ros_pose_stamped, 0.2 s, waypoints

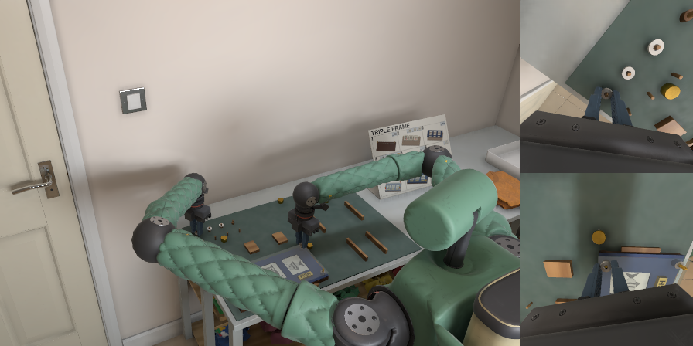R 652 7 60, 0 0 -100, -97 -25 0, 18. L 926 304 27, 0 0 -100, -87 -49 0, 18. Base. Camera -443 774 1188, 75 -40 -53, -47 -88 1
right_pose: {position: {x: 0.6521, y: 0.0071, z: 0.0604}, orientation: {x: -0.789, y: 0.614, z: 0.000, w: 0.001}}
right_gripper: {position: 0.0183}
left_pose: {position: {x: 0.9257, y: 0.3040, z: 0.0268}, orientation: {x: -0.863, y: 0.506, z: -0.002, w: 0.001}}
left_gripper: {position: 0.0184}
base: {forward: 0.0000, left: 0.0000, turn_left: 0.000}

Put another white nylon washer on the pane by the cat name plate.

right_pose: {position: {x: 0.6519, y: 0.0073, z: 0.0558}, orientation: {x: -0.789, y: 0.614, z: 0.001, w: 0.002}}
right_gripper: {position: 0.0135}
left_pose: {position: {x: 0.9256, y: 0.3042, z: 0.0396}, orientation: {x: -0.863, y: 0.506, z: -0.002, w: 0.001}}
left_gripper: {position: 0.0136}
